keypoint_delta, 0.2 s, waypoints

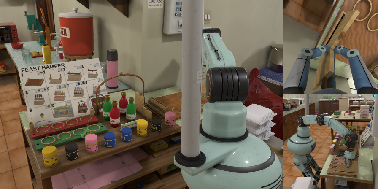R 350 533 1443, 1 100 -8, -85 -3 -53, 2, tips 0 -12 146, 6 6 143, -4 6 145. Base. Camera 634, 1 40 92, 100 -3 0

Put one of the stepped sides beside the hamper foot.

R499504500521501514481500490t500526483i474483477m527481474 B500500500
